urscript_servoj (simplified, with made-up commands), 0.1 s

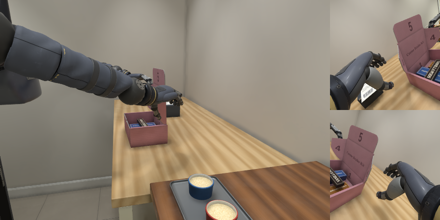R joints 97 66 -119 103 50 6 51, 597 -213 177, 35 50 -79, 74 38 56, 63, tips 15 8 125, 21 86 126, 4 87 125, -13 87 121, -27 89 109. L joints 68 69 -82 104 107 -9 -14, 593 222 178, 35 -49 -80, -75 36 -55, 64, tips 15 -7 124, 21 -86 125, 4 -86 125, -13 -87 122, -27 -89 109. Torso joints 720. Base. Camera 404 -914 357, 25 94 -25, 96 -26 0
right: servoj([1.6929, 1.1495, -2.0731, 1.8009, 0.8755, 0.1126, 0.8817])
right: rq_move(86)
right: set_thumb([0.015, 0.008, 0.125])
right: set_index([0.021, 0.086, 0.126])
right: set_middle([0.004, 0.087, 0.125])
right: set_ring([-0.013, 0.087, 0.121])
right: set_little([-0.027, 0.089, 0.109])
left: servoj([1.1830, 1.2099, -1.4255, 1.8214, 1.8647, -0.1577, -0.2428])
left: rq_move(85)
left: set_thumb([0.015, -0.007, 0.124])
left: set_index([0.021, -0.086, 0.125])
left: set_middle([0.004, -0.086, 0.125])
left: set_ring([-0.013, -0.087, 0.122])
left: set_little([-0.027, -0.089, 0.109])
set_torso([0.720])
set_base([0.000, 0.000, 0.0000])

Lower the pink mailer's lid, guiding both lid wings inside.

right: servoj([1.8850, 1.0283, -2.3170, 1.7075, 0.8225, 0.2580, 1.0859])
right: rq_move(87)
left: servoj([1.0939, 1.1389, -1.2572, 1.7238, 2.0907, -0.3081, -0.4628])
left: set_ring([-0.013, -0.087, 0.121])
